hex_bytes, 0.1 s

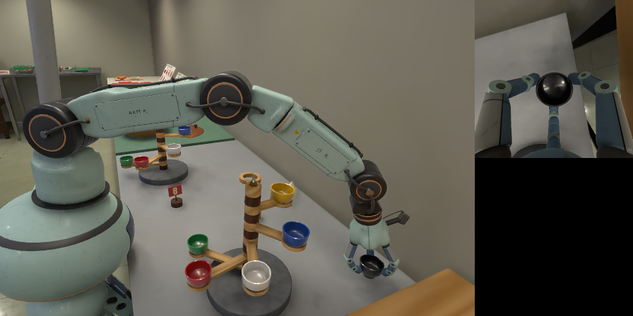R 352 528 545, 27 96 2, -34 12 -93, 52, tips 0 -34 146, 29 17 146, -29 17 147. Base. Camera 595, 1 40 92, 100 -2 0

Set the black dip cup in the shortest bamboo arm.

7BC8196D780C8007D1BDE800800800800800800800800800800800800
